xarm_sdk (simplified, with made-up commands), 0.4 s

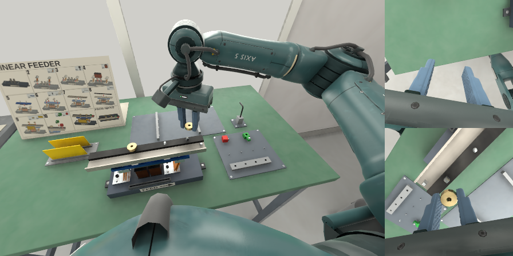R 406 -64 196, -1 -1 -100, 54 84 -1, 25. L 329 414 233, 1 0 -100, -43 -90 -1, 45. Base. Head -11 45. Camera 109 -15 485, 69 -14 -71, -19 -98 0
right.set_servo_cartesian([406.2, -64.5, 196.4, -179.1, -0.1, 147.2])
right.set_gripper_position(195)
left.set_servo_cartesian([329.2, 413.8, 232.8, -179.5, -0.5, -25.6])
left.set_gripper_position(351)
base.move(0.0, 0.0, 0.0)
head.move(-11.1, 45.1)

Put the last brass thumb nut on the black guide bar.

right.set_servo_cartesian([401.2, -5.2, 195.9, -179.5, -0.2, 173.0])
right.set_gripper_position(112)
left.set_servo_cartesian([329.1, 413.4, 233.0, -179.5, -0.5, -25.6])
base.move(0.1, 0.0, 0.0)
